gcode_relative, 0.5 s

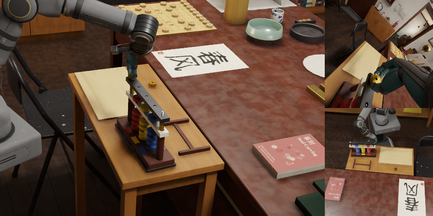R 438 -181 190, 0 0 -100, 55 83 0, 20, tips 12 24 104, 20 56 105, 5 56 105. Base. Camera -472 -1236 944, 60 60 -53, 74 -67 6

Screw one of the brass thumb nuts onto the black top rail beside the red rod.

G91 G1 X-0.4 Y0.1 Z-0.1 A0.1 B0.1 C-41.4 S5.2
